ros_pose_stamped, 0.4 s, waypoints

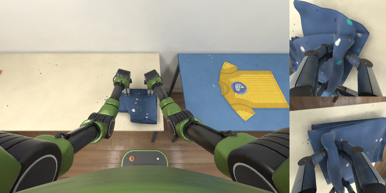R 576 -41 871, -26 1 -97, -96 4 26, 5, tips 0 -23 143, 12 -2 145, -12 -1 145. L 586 131 869, -26 -3 -97, 96 10 -26, 8, tips 0 12 142, 12 -12 146, -12 -13 146. Base. Head 0 63. Camera 98 0 1773, 45 0 -89, 0 -100 0
right_pose: {position: {x: 0.5760, y: -0.0406, z: 0.8707}, orientation: {x: 0.688, y: -0.714, z: -0.095, w: 0.091}}
right_gripper: {position: 0.0045}
right_thumb: {thumb_x: 0.0000, thumb_y: -0.0229, thumb_z: 0.1430}
right_index: {index_x: 0.0115, index_y: -0.0016, index_z: 0.1451}
right_middle: {middle_x: -0.0115, middle_y: -0.0009, middle_z: 0.1450}
left_pose: {position: {x: 0.5864, y: 0.1307, z: 0.8687}, orientation: {x: -0.665, y: -0.735, z: 0.097, w: 0.088}}
left_gripper: {position: 0.0077}
left_thumb: {thumb_x: 0.0000, thumb_y: 0.0122, thumb_z: 0.1421}
left_index: {index_x: 0.0115, index_y: -0.0124, index_z: 0.1460}
left_middle: {middle_x: -0.0115, middle_y: -0.0129, middle_z: 0.1458}
base: {forward: 0.0000, left: 0.0000, turn_left: 0.000}
head: {pan: 0.001, tilt: 1.100}

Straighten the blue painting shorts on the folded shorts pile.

right_pose: {position: {x: 0.5901, y: -0.0414, z: 0.8608}, orientation: {x: 0.688, y: -0.714, z: -0.093, w: 0.088}}
right_gripper: {position: 0.0000}
right_thumb: {thumb_x: 0.0000, thumb_y: 0.0023, thumb_z: 0.1327}
right_index: {index_x: 0.0115, index_y: -0.0221, index_z: 0.1326}
right_middle: {middle_x: -0.0115, middle_y: -0.0217, middle_z: 0.1321}
left_pose: {position: {x: 0.6000, y: 0.1301, z: 0.8591}, orientation: {x: -0.665, y: -0.736, z: 0.096, w: 0.087}}
left_gripper: {position: 0.0000}
left_thumb: {thumb_x: 0.0000, thumb_y: -0.0099, thumb_z: 0.1300}
left_index: {index_x: 0.0115, index_y: 0.0093, index_z: 0.1359}
left_middle: {middle_x: -0.0115, middle_y: 0.0079, middle_z: 0.1357}
base: {forward: 0.0001, left: 0.0000, turn_left: 0.000}
